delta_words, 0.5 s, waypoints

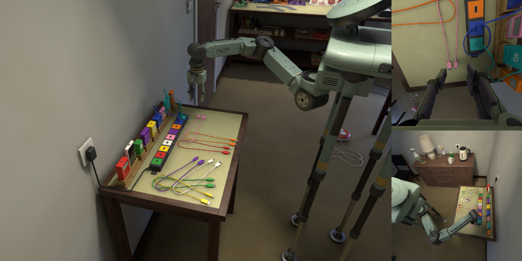R 4 735 1313, 0 100 3, -92 -1 39, 44. Base. Camera 872, 0 58 81, 100 0 0

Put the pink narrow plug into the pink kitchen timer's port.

R down 77 away 2 cw 1 B500500500
